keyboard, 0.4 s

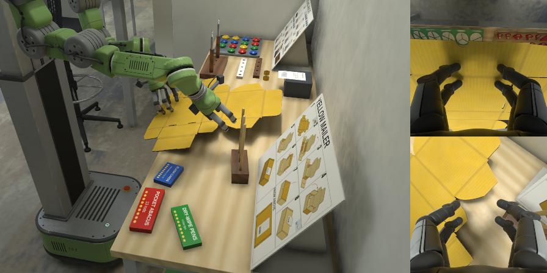R 62 618 978, 49 80 34, 58 -1 -82, 66, tips 19 -41 147, 18 41 147, -18 41 147, -18 -41 147. L -132 726 1246, 40 91 -8, 19 0 98, 66, tips 18 41 147, 18 -41 147, -18 -40 147, -18 40 147. Base. Camera 1583, 1 58 82, 100 -2 0

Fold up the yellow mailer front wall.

R> d21 f6 w7 i20 e27 j8 L> f2 index 0 0 -1
